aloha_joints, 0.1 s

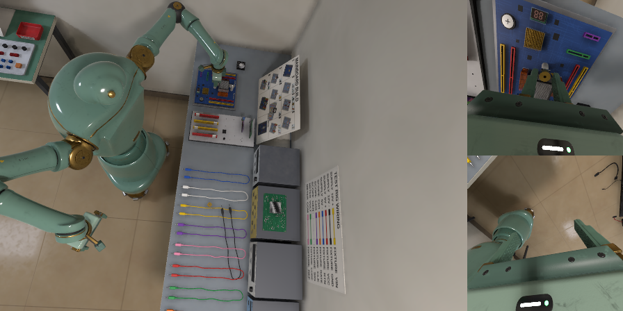R joints 38 143 -29 124 158 -84 25, 300 -457 276, 0 0 -100, 0 -100 0, 110. L joints 73 93 -70 117 117 -97 -103, 385 461 79, 0 0 -100, -38 93 0, 29. Torso joints 232. Base. Camera 647 -355 1371, 0 34 -94, 91 40 14
[1.277, 1.621, -1.216, 2.050, 2.034, -1.699, -1.802, 0.26, 0.657, 2.498, -0.513, 2.168, 2.763, -1.473, 0.440, 1.00, 0.232, 0.000, 0.000, 0.000]

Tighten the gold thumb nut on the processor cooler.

[1.246, 1.621, -1.186, 2.050, 2.034, -1.697, -1.319, 0.26, 0.657, 2.498, -0.512, 2.168, 2.763, -1.472, 0.440, 1.00, 0.232, 0.000, 0.000, 0.000]
